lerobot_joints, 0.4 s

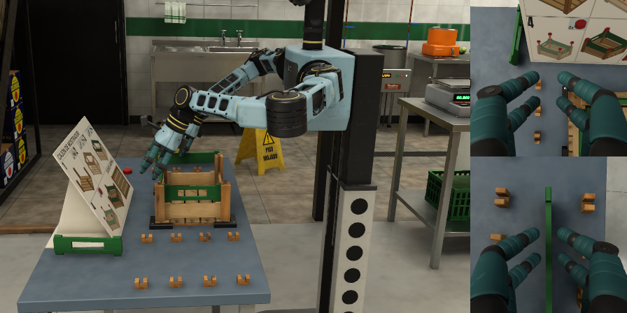R joints 56 84 -87 111 -128 37 -49, 474 -382 59, 50 4 -87, 8 -100 0, 20, tips 19 -18 131, 19 18 131, -19 18 131, -19 -18 131. L joints 79 63 -85 114 -121 71 -33, 543 248 200, 50 1 -86, 1 -100 -1, 21, tips 19 18 131, 19 -19 131, -19 -19 131, -19 18 131. Torso joints 762. Base. Camera 460 1591 665, -10 -95 -30, -99 10 2
{"right_j1.pos": 55.7, "right_j2.pos": 83.5, "right_j3.pos": -87.1, "right_j4.pos": 111.0, "right_j5.pos": -127.8, "right_j6.pos": 37.2, "right_j7.pos": -48.6, "right_grip.pos": 18, "right_thumb_x.pos": 18.5, "right_thumb_y.pos": -18.2, "right_thumb_z.pos": 131.3, "right_index_x.pos": 18.6, "right_index_y.pos": 18.1, "right_index_z.pos": 131.3, "right_middle_x.pos": -18.6, "right_middle_y.pos": 18.1, "right_middle_z.pos": 131.1, "right_ring_x.pos": -18.6, "right_ring_y.pos": -18.1, "right_ring_z.pos": 131.1, "left_j1.pos": 79.2, "left_j2.pos": 62.8, "left_j3.pos": -84.6, "left_j4.pos": 114.4, "left_j5.pos": -121.4, "left_j6.pos": 70.5, "left_j7.pos": -33.1, "left_grip.pos": 18, "left_thumb_x.pos": 18.7, "left_thumb_y.pos": 17.9, "left_thumb_z.pos": 130.6, "left_index_x.pos": 18.6, "left_index_y.pos": -18.8, "left_index_z.pos": 130.8, "left_middle_x.pos": -18.6, "left_middle_y.pos": -18.6, "left_middle_z.pos": 130.8, "left_ring_x.pos": -18.6, "left_ring_y.pos": 18.2, "left_ring_z.pos": 131.0, "t1.pos": 761.8, "forward.pos": 0.0, "left.pos": 0.0, "turn_left.pos": 0.0}

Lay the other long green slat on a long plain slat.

{"right_j1.pos": 53.4, "right_j2.pos": 81.2, "right_j3.pos": -88.1, "right_j4.pos": 108.2, "right_j5.pos": -131.5, "right_j6.pos": 34.7, "right_j7.pos": -45.9, "right_grip.pos": 2, "right_thumb_x.pos": 18.5, "right_thumb_y.pos": -15.6, "right_thumb_z.pos": 131.0, "right_index_x.pos": 18.6, "right_index_y.pos": 15.9, "right_index_z.pos": 131.7, "right_middle_x.pos": -18.6, "right_middle_y.pos": 15.3, "right_middle_z.pos": 131.4, "right_ring_x.pos": -18.6, "right_ring_y.pos": -15.8, "right_ring_z.pos": 131.6, "left_j1.pos": 79.2, "left_j2.pos": 62.7, "left_j3.pos": -84.6, "left_j4.pos": 114.4, "left_j5.pos": -121.4, "left_j6.pos": 70.5, "left_j7.pos": -33.1, "left_grip.pos": 19, "left_thumb_x.pos": 18.7, "left_thumb_y.pos": 18.0, "left_thumb_z.pos": 130.6, "left_index_x.pos": 18.6, "left_index_y.pos": -18.9, "left_index_z.pos": 130.7, "left_middle_x.pos": -18.6, "left_middle_y.pos": -17.9, "left_middle_z.pos": 131.4, "left_ring_x.pos": -18.6, "left_ring_y.pos": 17.7, "left_ring_z.pos": 131.2, "t1.pos": 761.8, "forward.pos": 0.0, "left.pos": 0.0, "turn_left.pos": 0.0}
